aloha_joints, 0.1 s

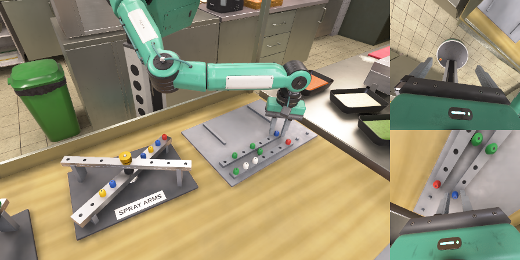R joints 63 28 -63 66 -117 92 -80, 725 -239 33, 0 0 -100, -93 -37 0, 28. L joints 111 24 -81 123 -65 94 -79, 371 27 353, 1 0 -100, 0 -100 0, 110. Torso joints 713. Base. Camera 823 -899 549, -42 64 -65, 83 56 1
[1.934, 0.415, -1.409, 2.142, -1.135, 1.638, -1.372, 1.00, 1.100, 0.485, -1.091, 1.159, -2.048, 1.611, -1.392, 0.25, 0.713, 0.000, 0.000, 0.000]

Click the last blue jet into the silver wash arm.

[1.934, 0.415, -1.409, 2.142, -1.135, 1.638, -1.372, 1.00, 1.101, 0.486, -1.090, 1.160, -2.047, 1.612, -1.393, 0.00, 0.713, 0.000, 0.000, 0.000]
